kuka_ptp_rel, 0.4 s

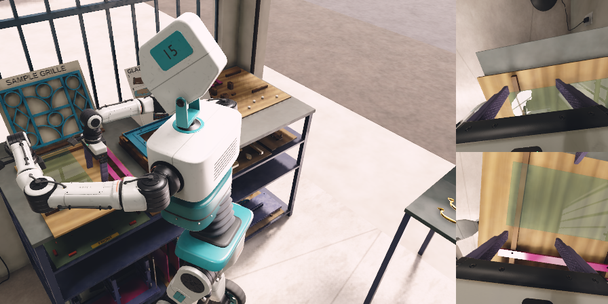R joints 79 7 -78 79 77 -93 4, 485 30 60, 3 7 -100, 91 -41 0, 127. L joints 87 31 -88 64 93 -89 -84, 576 216 61, -5 -8 -100, 89 -45 0, 127. Torso joints 369. Base. Camera -466 898 1123, 32 -72 -61, -90 -43 4

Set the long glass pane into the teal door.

R: PTP_REL {A1 -0.73, A2 0.00, A3 -0.41, A4 -0.23, A5 -0.60, A6 0.70, A7 -0.21}
L: PTP_REL {A1 -0.73, A2 -0.16, A3 -0.06, A4 -0.17, A5 -0.38, A6 0.65, A7 -0.06}
